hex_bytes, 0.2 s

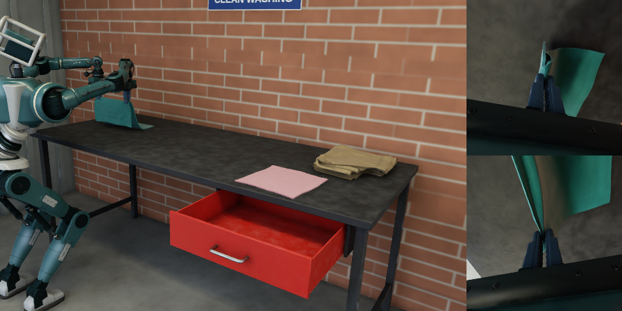R -594 401 2341, -1 100 0, 56 1 83, 7. L -791 400 2466, 0 100 0, 56 0 83, 4. Base. Camera 1377, 1 29 96, 100 -3 0

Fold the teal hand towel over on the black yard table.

800800800800800800F35800800800800800800FFF800800800
